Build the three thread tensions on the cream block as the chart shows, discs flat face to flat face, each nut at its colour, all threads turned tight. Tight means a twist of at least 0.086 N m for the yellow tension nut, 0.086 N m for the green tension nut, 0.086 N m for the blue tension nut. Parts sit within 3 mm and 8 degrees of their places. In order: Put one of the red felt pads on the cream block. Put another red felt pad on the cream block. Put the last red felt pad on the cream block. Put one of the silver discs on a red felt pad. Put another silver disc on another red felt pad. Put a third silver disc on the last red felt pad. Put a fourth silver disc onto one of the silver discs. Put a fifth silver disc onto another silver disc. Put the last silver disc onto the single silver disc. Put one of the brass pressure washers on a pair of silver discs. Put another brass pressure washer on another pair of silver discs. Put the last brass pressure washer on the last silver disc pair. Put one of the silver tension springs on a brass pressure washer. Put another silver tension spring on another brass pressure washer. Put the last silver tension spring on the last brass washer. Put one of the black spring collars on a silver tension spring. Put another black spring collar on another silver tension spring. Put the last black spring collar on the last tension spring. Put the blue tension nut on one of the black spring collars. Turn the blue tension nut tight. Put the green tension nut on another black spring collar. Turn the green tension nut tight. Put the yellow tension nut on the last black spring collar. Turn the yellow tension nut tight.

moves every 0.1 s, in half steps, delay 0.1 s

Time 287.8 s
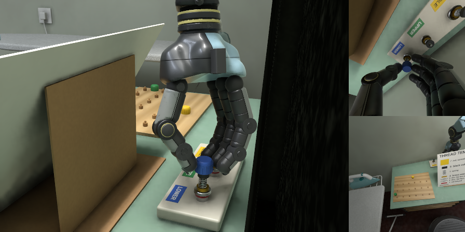C519 R510557360507598480595500532023t500476676i530519677m500522679r470517677e430405398

R500500500500486500500r500501500
R498500499500464500500t500499500i500502500m500501500
R498500499500440500500i500502500m500501500r500502500
R497500497500424500500t500499500i500502500m500502500r500502500
R497500497502416501500t500495500i500505500m500505500r500506500
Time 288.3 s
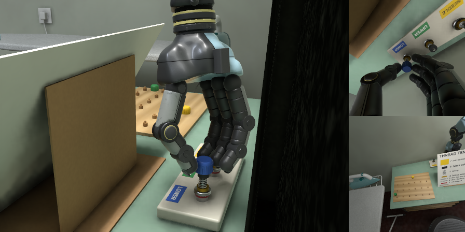C519 R510557360511598482584500555026t500474676i530520677m500524679r470518677e427404393

R497498497502414501500t500494500i500505501m500504500r500508501
R498500495503416499500t500497500i500505501
R499500497503416499500
R500500496503416499500m500500499r500502500
R500500496500416500500
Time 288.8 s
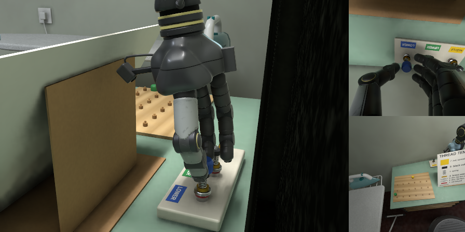C519 R510557360520598495521500598035t500470676i530526678m500528679r470526678e416406370

R500502496500418500500
R501502498503418499500
R501500498503420499500
R500500496502426501500e473564429
R502500501502448501500
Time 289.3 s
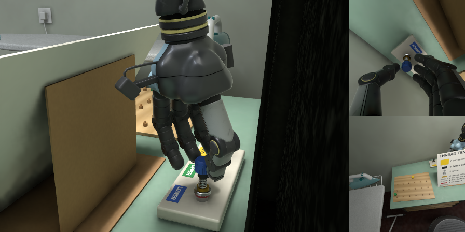C519 R510557359518598510448500585035t500470676i530527678m500528678r470528678e406419348

R500502500
R502500501501496498500
R499500502500500500500
hold
R500500500t500501500r500499500
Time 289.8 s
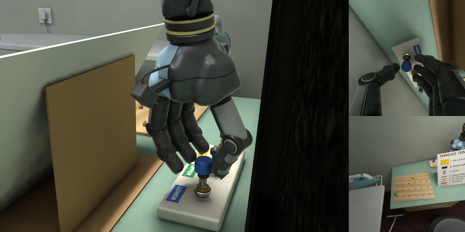C519 R510557359515598515429500571035t500470676i530527678m500528678r470528678e403425342

Rt500505500i500496500m500497500r500496500
R499500497500502500500t500506500i500495500m500496500r500495500
R499500497500504500500t500506500i500495500m500496500r500495500
R500500500500504500500t500506500i500495500m500496500r500495500
R500500500500504500500t500501500i500496500m500496500r500495500
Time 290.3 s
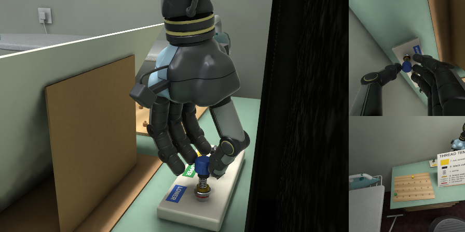C519 R510557359515598515431500572026t500475676i530522678m500524678r470522678e403425342

Rm500496500r500497500
R499500502500516500500t500504499i500500499m500499500r500500499
R499500502500538500500t500508497i500499499m500499499r500499499
R498500504500560500500m500498499
R498500504500574500500i500499500m500497499
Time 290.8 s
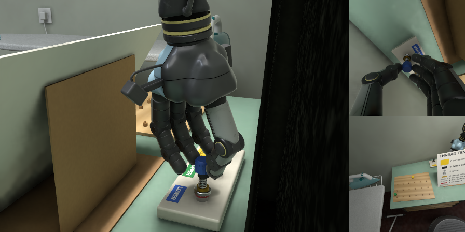C519 R510557359517598512446499584023t500477676i530519677m500524678r470519677e404422345

R499498506498580499500t500506498i500499500m500496499r500499500
R499498506498582499500
R500498504498584499500
R500498504500584500500
R502498505500584500500
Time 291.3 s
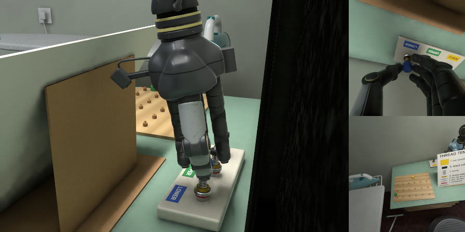C519 R510557359521598497518499598023t500478676i530518677m500524678r470518677e413408365

R502498505499584502500
R502498505497584501500
R505498504497586501500
R505498504497582501500
R504498502499574502500
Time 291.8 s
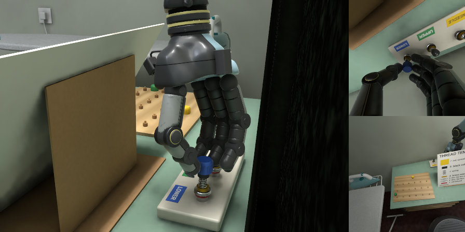C519 R510557359512598484581499558023t500477676i530518677m500524678r470518677e425404388

R504498502500550500500
hold
R502498501497504501500
hold
hold
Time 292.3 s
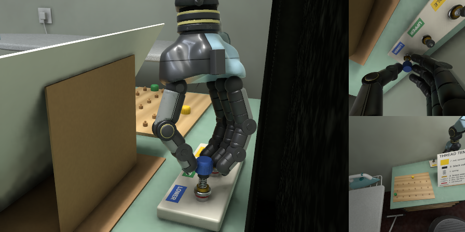C519 R510557359506598481595500532023t500477676i530518677m500523678r470518677e430405397

R502498501500498500500t500505499
R502498501500492500500t500502499m500498499
R502498501500474500500t500500499m500501500
R500500500500452500500t500500499i500501500r500501500
R499500497500430500500t500500499
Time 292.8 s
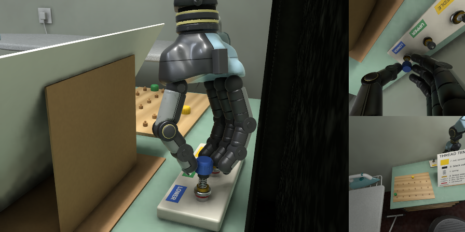C519 R510557359509598481590500544025t500476676i530518677m500524678r470518677e429404396

R499500497500418500500i500502500m500502500r500502500
R497500497502414501500t500499500i500503500m500503500r500503500
R497500497502416501500t500495500i500507500m500505500r500507500
R497500497503416499500t500494500r500507500
R499500497503416499500t500496500i500505501m500501500
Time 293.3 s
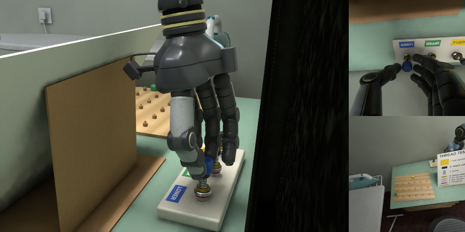C519 R510557359519598492536501593032t500472676i530523677m500528678r470523677e419404378

R498500495503416499500t500499500i500503501m500499500r500503501
R499502497502418501500
R500502496502418501500
R501500498503420499500i500501500
R500500496503426499500
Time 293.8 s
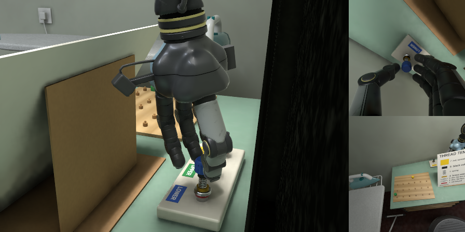C519 R510557359518598508461500592034t500470676i530527678m500528678r470527678e408415354

R501500498502434501500
R503502499500460500500
R500502500501486498500
hold
hold
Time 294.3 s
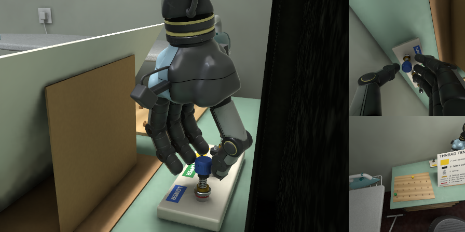C519 R510557359515598515429500571034t500470676i530527678m500528678r470527678e404425342

R502500501t500501500i500498500m500499500r500498500
R501500503500502500500t500505500i500495500m500495500r500495500
R500500504500504500500r500495500
R499500502500504500500t500504500i500495500m500495500r500495500
R500498500500504500500t500501500i500495500m500495500r500495500
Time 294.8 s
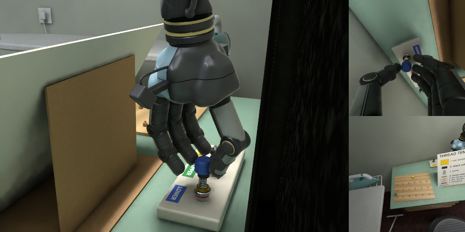C519 R510557359515598515431500572026t500474676i530523678m500523678r470523678e404424343

R500500500500508500500i500499500m500501500r500499500
R499500502500526500500t500504499i500500499m500499499r500499499
R499500502500546500500t500506498i500499499m500498499r500499499
R499498502499564502500
R498498504499576502500m500497500r500499500
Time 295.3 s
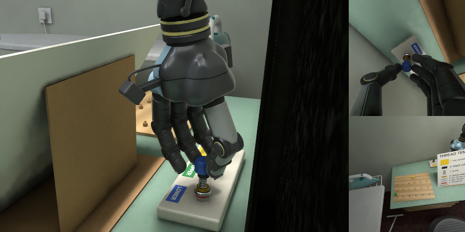C519 R510557359518598511451500587024t500475675i530520677m500522678r470520677e405420346

R498498504498582499500
R498498504498584499500m500497499r500499500
R498498504500584500500t500505499i500499500
R500498504500584500500
R500498504497584501500
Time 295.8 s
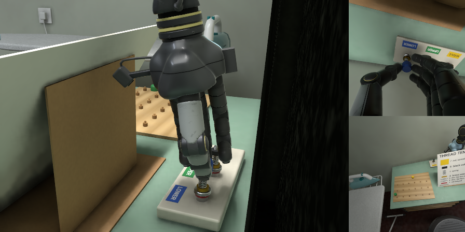C519 R510557359520598496524499597023t500476675i530519677m500522678r470518677e414407367

R500498504497584501500m500496499r500499500
R503498503499588502500
R503498503499588502500i500499500
R503498503497580501500m500495499
R501498503497562501500
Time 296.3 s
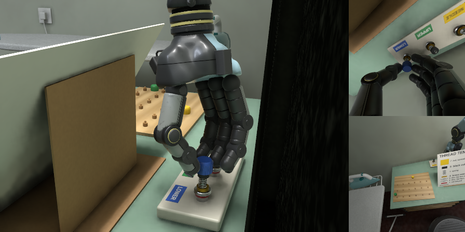C519 R510557359511598483585499552023t500476676i530518677m500522678r470518677e426404390

R502498501497534501500t500505499
R502500501500512500500r500499500
R500500500500502500500
R500500500
Rt500503499m500496499
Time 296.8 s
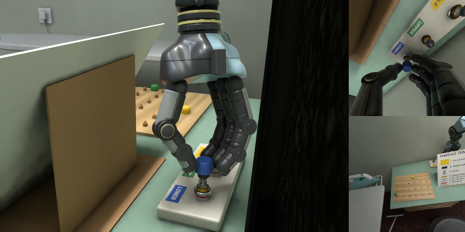C519 R510557359507598481595500532022t500476676i530518677m500522678r470517677e430405397

R500500500500498500500t500501500m500499500
R500500500500490500500t500499500m500501500r500501500
R499500502500470500500i500501500r500502500
R497500501500448500500t500499500i500502500m500501500
R497500497500428500500t500499500m500502500r500502500
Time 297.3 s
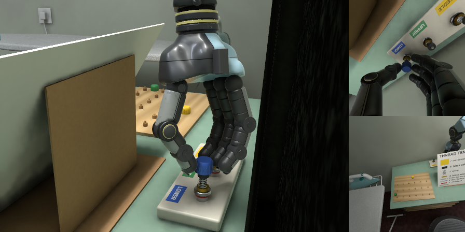C519 R510557360509598482589500546025t500474676i530518677m500523678r470518677e429404396

R497500497500418500500t500496500i500504500m500504500r500504500e456500417
R499500497500414500500t500494499i500507500r500508500
R499500497503416499500t500496500i500506501
R499500497503416499500t500499500i500505501r500505501
R497500497502416501500
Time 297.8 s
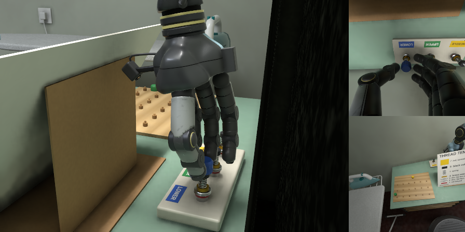C519 R510557360519598493533500594034t500470676i530525678m500527679r470525677e419405376

R497500497502416501500
R499502497503418499500r500501500
R500500496503420499500
R502500496503422499500
R503500499502426501500
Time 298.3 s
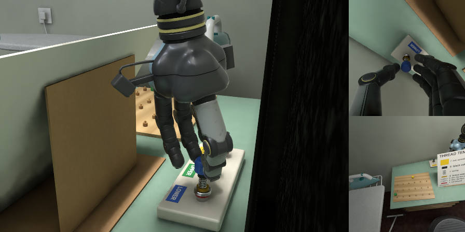C519 R510557360519598508459500591034t500470676i530527678m500527679r470527678e407415352

R501502498502438501500
R500502500501464498500
R500500500
R501500503500500500500
R502500501
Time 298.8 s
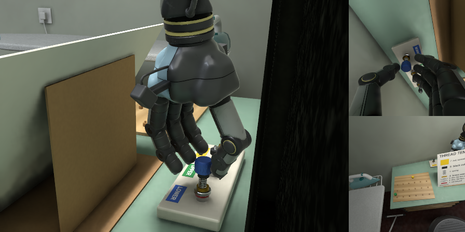C519 R510557360515598515429500571034t500470676i530527678m500527679r470528678e403425342

hold
Rt500503500i500498500m500496500r500497500
R499500497500502500500t500505500i500495500m500494500r500495500
R500500496500504500500t500505500m500494500r500495500
R501500498500504500500t500505500i500495500m500494500r500495500
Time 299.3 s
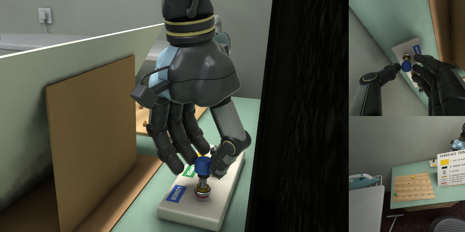C519 R510557359515598515430500571026t500473676i530524678m500523679r470524678e404425342

Rt500502500i500499500m500498499r500499500
R500500500500502500500t500503499m500497499r500499500
R500500500500510500500t500505498i500499499m500496498r500499499
R499500502500530500500
R498498504500552500500t500506498i500497499m500494498r500498499
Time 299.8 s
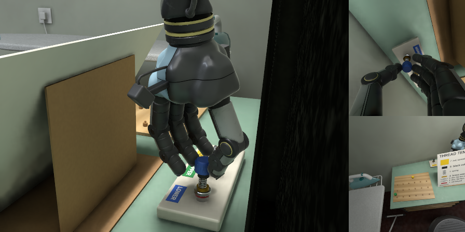C519 R510557359516598514435500576023t500476676i530521678m500523679r470521678e404424343

R498498504500570500500r500498500
R498498504498578499500
R500498504498582499500
R500498504500582500500
R500498504500582500500
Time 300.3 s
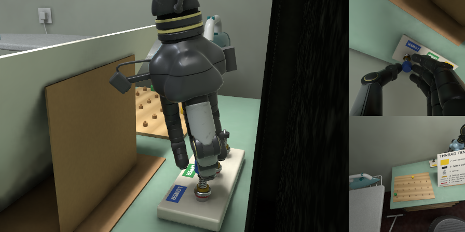C519 R510558359521598501497499600022t500476676i530519677m500522678r470519677e410411358

R501498503497584501500
R503498503497584501500
R503498503499584502500
R503498503499588502500
R501500503497586501500
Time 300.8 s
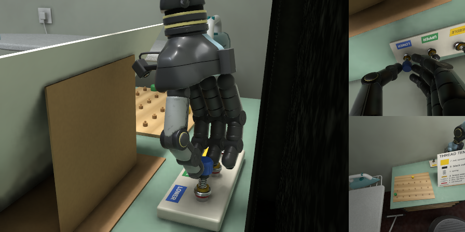C519 R510557359515598487567499574022t500477675i530519677m500523678r470519677e422404382

R501500503497578501500
R501500503499558502500
R501500503499528502500
hold
hold
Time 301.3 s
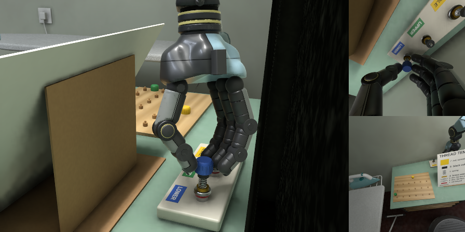C519 R510557359506598481595500532022t500477676i530519677m500522678r470519677e430405397

R500500500500500500500
Rt500503499m500497499
R500500500500498500500t500501500m500499500
R500500500500486500500t500499500i500501500m500501500r500501500
R500500500500466500500
R498500499500444500500t500499500i500502500m500501500r500502500
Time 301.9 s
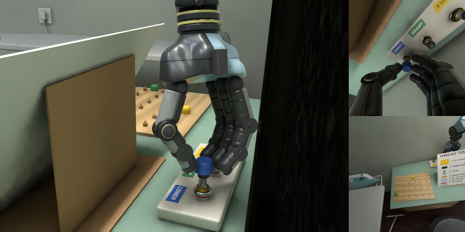C519 R510557359508598481592500539025t500475676i530519677m500523679r470519677e430405396

R498500499500426500500t500499500i500502500m500502500r500502500
R497500497500416500500t500496500i500505500m500505500r500505500
R497500497501414498500t500495500m500504500
R497500497503416499500t500497500r500504500
R499500497502418501500i500503501r500503501
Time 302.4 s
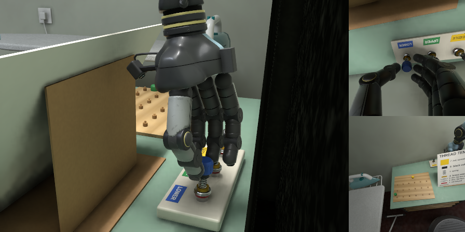C519 R510557359517598489551501586032t500472676i530524677m500527679r470523677e421404381

R500502496502418501500e449536398
R500502496503420499500i500502501r500502501
R500500496503420499500r500501500
R502500496503420499500i500501500
R501502498502422501500
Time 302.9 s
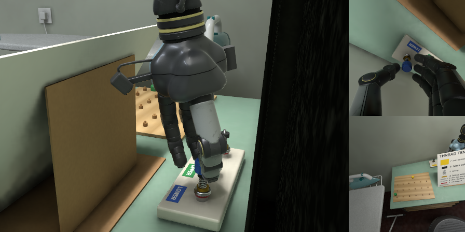C519 R510557359519598506472500596034t500470676i530527678m500528679r470527678e409413356

R500502496500426500500
R501500498501440498500
R502500501503468499500
hold
hold
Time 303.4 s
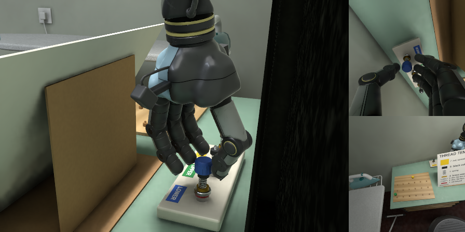C519 R510557359515598515429500571034t500470676i530527678m500528679r470527678e403425342

hold
R498500499500502500500t500503500i500498500m500496499r500497500
R499500502499504502500t500505500i500495500m500494499r500495500
Rt500505500m500494500r500495500
R499500502500504500500t500505500i500495500m500495500r500495500
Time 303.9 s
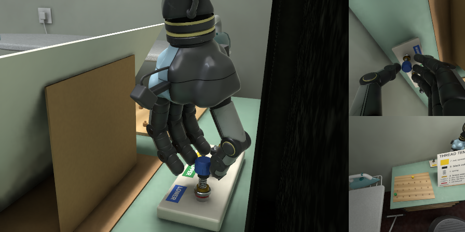C519 R510557359514598515431499572027t500473676i530524678m500524678r470524678e404425342

Rt500501500i500495500m500495500r500496500
R500500500500506500500t500503499i500500499m500499500r500499500
R500500500500524500500t500506498i500500499m500498499r500499499
R499500502498546499500
R498500504498564499500t500506498i500498500m500496498r500498499
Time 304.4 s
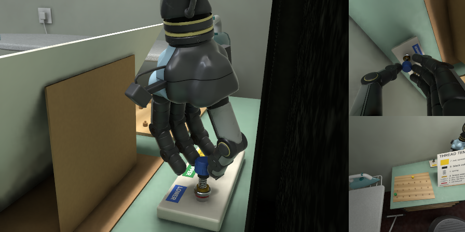C519 R510558359516598513441499581023t500476676i530521677m500523678r470520678e404423344

R498498504500576500500
R497498503500582500500m500496499
R498498504498584499500
R500498504498584499500
R500498504500584500500
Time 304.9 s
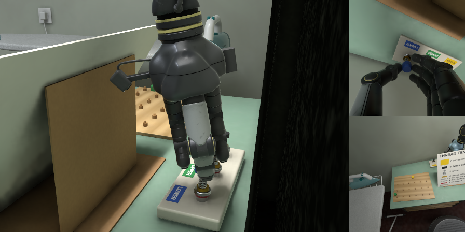C519 R510558359521598499507500600023t500476676i530519677m500523678r470518677e412410362

R498498504499584502500
R500498504497584501500
R503498503497586501500
R503500503500582500500
R504500502498574499500
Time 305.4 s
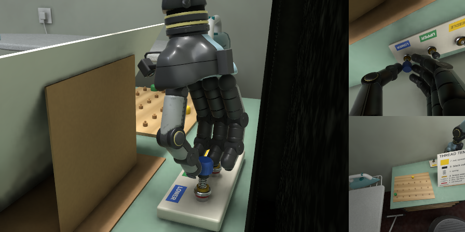C519 R510558359514598485575499566023t500477675i530519677m500523678r470518677e423404386

R502500501497554501500
Rm500494498
R499500502499506502500
hold
hold
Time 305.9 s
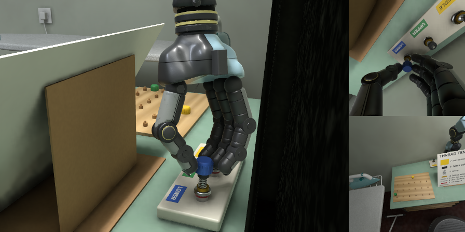C519 R510558359508598481592500540023t500477675i530519677m500523678r470518677e429405395

Rt500502499m500497499
R500500500500494500500t500501500m500501500
R500498500500476500500t500499500i500501500r500501500
R500498500500454500500m500501500
R498500499500434500500t500499500i500502500m500501500r500502500
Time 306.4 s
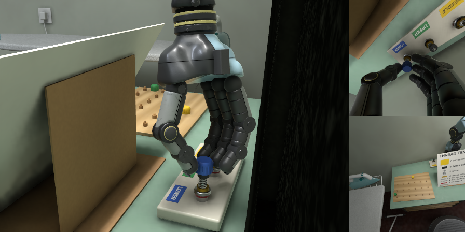C519 R510557359510598482586500551025t500475676i530519677m500524678r470518677e428404394

R498500499502420501500t500499500i500502500m500502500r500502500e455500414
R497500497503414499500t500496500i500505500m500504500r500505500
R498500495503414499500t500496499
R499502497502416501500i500504500m500502500r500504500
R501500498500420500500t500499500i500503501r500504501
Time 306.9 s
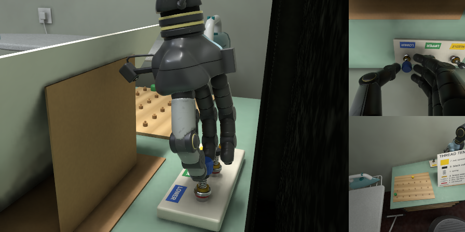C519 R510557360519598494529501596033t500471675i530524677m500528678r470523677e418405374

R500500496503420499500
R500500496503420499500t500500501i500502501
R500502496503420499500
R501502498502422501500i500501500r500501500
R501500498502428501500
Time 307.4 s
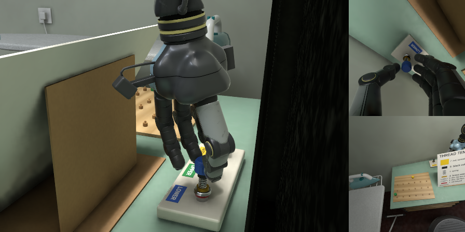C519 R510557360518598509457500590034t500471676i530527678m500528678r470526678e407416351

R501500498502444501500
R500500500501470498500
hold
R499500502500500500500
hold
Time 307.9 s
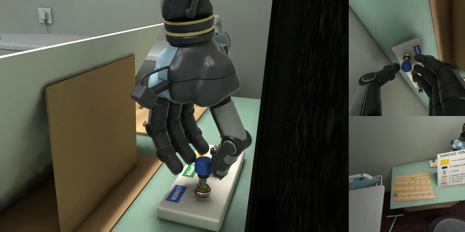C519 R510557359515598515429500571034t500471676i530527678m500528678r470527678e403425342

hold
R500500500t500503500i500497500m500497500r500497500
R501500498500502500500t500507500i500494500m500493500r500494500
R501500498500504500500t500510500i500490500m500490500r500491500
R501500498500504500500t500511500i500489500m500489500r500489500
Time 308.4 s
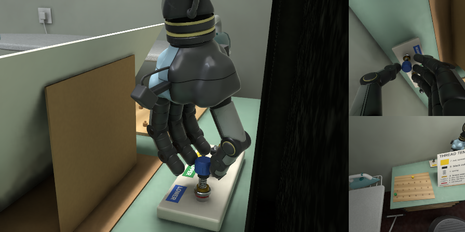C519 R510558359515598515430500572026t500475676i530523678m500524678r470523678e404425342

R500500500500504500500t500500499i500495500m500500499r500495500
Rt500499499i500496500r500495500
R500502500500504500500t500511496i500497499m500491497r500498499
R500500500500506500500t500520493i500493497m500487497r500494497
R500498500500514500500t500525490i500491496m500483496r500492496
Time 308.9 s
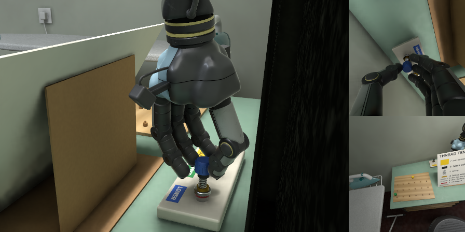C519 R510558359515598514433500574022t500478676i530514678m500523679r470514678e404425342

R499500502500524500500m500482495
R497500503500532500500t500521491m500481494
R497500503500538500500m500480493
R497500503500540500500
R497500503500540500500
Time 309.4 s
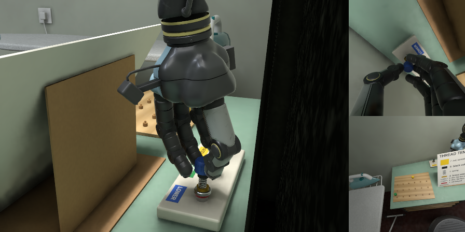C519 R511558358518598510454499589020t500481676i530506674m500525679r470507674e405420347

R497498503498540499500
R498498505498540499500
R498498505500542500500
R498498504500542500500
R498498505499540502500
